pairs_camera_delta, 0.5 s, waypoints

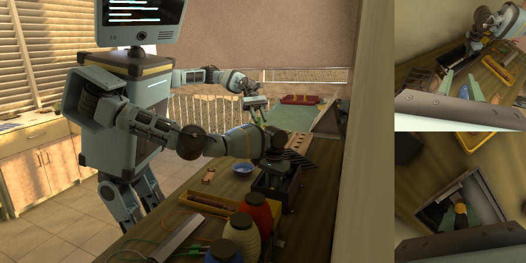R 290 216 993, 6 95 32, -61 -22 76, 25. L 286 -53 1172, 18 84 -51, -98 12 -14, 32. Base. Camera 609, -6 -95 -32

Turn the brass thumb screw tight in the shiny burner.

R: position x=+0 y=+2 z=-1 rotation rx=-3.0 ry=-45.4 rz=-15.0 grip=+12 | L: position x=+0 y=+0 z=+0 | base forward=+0 left=+0 turn_left=+0.0
